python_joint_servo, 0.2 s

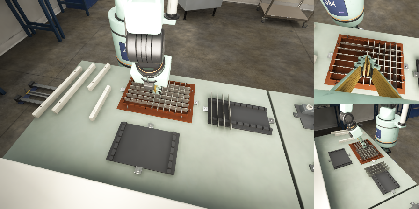R joints -22 42 130 17 33 5, 423 219 53, -43 0 -90, -1 100 0, 1. Torso joints 198. Camera 909 310 581, -60 -10 -79, -20 98 3
arm.servo_j([-0.387, 0.736, 2.265, 0.300, 0.572, 0.092])
arm.gripper.move(0.001)
torso.move(0.198)

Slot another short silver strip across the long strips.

arm.servo_j([-0.387, 0.740, 2.265, 0.302, 0.567, 0.090])
arm.gripper.move(0.000)
